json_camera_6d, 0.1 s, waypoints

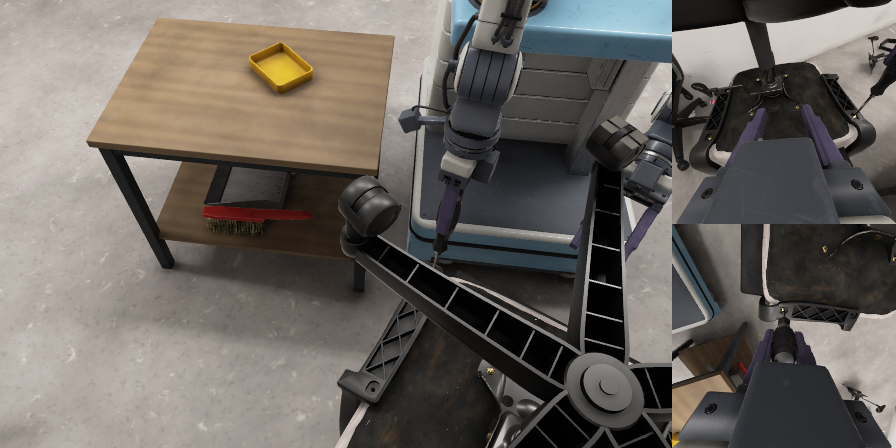R 166 -9 783, -3 68 73, -49 63 -61, 27. L 375 39 753, -55 83 -8, -79 -49 36, 50. Camera 1288, -1 -59 -81
{"right": {"position": [0.166, -0.009, 0.783], "rotation": [0.873, 0.376, -0.311, -0.486, 0.628, -0.607], "gripper": 0.027}, "left": {"position": [0.375, 0.039, 0.753], "rotation": [-0.262, -0.265, -0.928, -0.793, -0.489, 0.364], "gripper": 0.050}}

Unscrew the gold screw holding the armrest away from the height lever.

{"right": {"position": [0.166, -0.007, 0.785], "rotation": [0.991, 0.116, -0.064, -0.128, 0.726, -0.676], "gripper": 0.000}, "left": {"position": [0.376, 0.040, 0.754], "rotation": [-0.263, -0.266, -0.927, -0.791, -0.491, 0.365], "gripper": 0.050}}
